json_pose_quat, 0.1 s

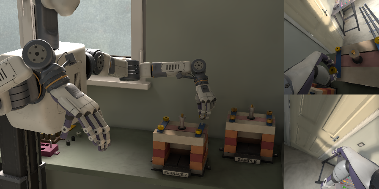R 421 -381 491, 0 0 -100, 100 0 0, 96, tips 15 -12 123, 21 106 124, 4 106 125, -13 107 122, -28 104 102. L 440 579 232, -1 0 -100, -63 78 0, 20, tips 15 -29 124, 24 -64 125, 6 -64 125, -10 -42 56, -22 -41 51. Base. Camera 929 -1181 896, -39 87 -30, 91 41 0
{"right": {"position": [0.421, -0.381, 0.491], "rotation": [0.001, -0.708, -0.707, 0.001], "gripper": 0.096, "thumb": [0.015, -0.012, 0.123], "index": [0.021, 0.106, 0.124], "middle": [0.004, 0.106, 0.125], "ring": [-0.013, 0.107, 0.122], "little": [-0.028, 0.104, 0.102]}, "left": {"position": [0.440, 0.579, 0.232], "rotation": [0.003, 0.333, -0.943, -0.001], "gripper": 0.020, "thumb": [0.015, -0.029, 0.124], "index": [0.024, -0.064, 0.125], "middle": [0.006, -0.064, 0.125], "ring": [-0.010, -0.042, 0.056], "little": [-0.022, -0.041, 0.051]}, "base": [0.000, 0.000, 0.000]}

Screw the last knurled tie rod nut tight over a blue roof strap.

{"right": {"position": [0.420, -0.381, 0.491], "rotation": [0.001, -0.707, -0.707, 0.000]}, "left": {"position": [0.442, 0.578, 0.224], "rotation": [-0.002, 0.335, -0.942, -0.002], "gripper": 0.005, "thumb": [0.017, -0.049, 0.118], "index": [0.022, -0.053, 0.122], "middle": [0.005, -0.055, 0.121], "ring": [-0.011, -0.042, 0.056], "little": [-0.021, -0.041, 0.052]}}
